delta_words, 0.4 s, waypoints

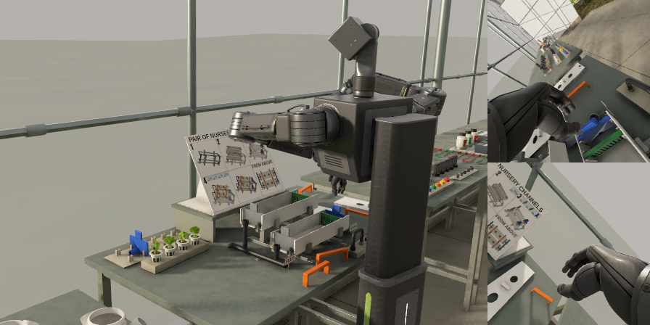R 366 322 2146, -12 99 7, -84 -14 52, 20, tips 12 23 105, 20 56 105, 5 56 105, -8 34 55, -18 33 49. L 358 553 1813, 3 100 6, -65 7 -76, 20, tips 13 -23 104, 20 -55 105, 5 -56 106, -8 -34 55, -18 -33 50. Base. Camera 1545, 0 24 97, 100 -2 0

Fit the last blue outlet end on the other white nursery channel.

R left 2 up 1 near 2 close 1t500500500m500500500r500500499l500500500 L left 1 up 1 near 2 tipaway 0 open 1t500500500i500501500m500500500r500500500l500500499 B502487501
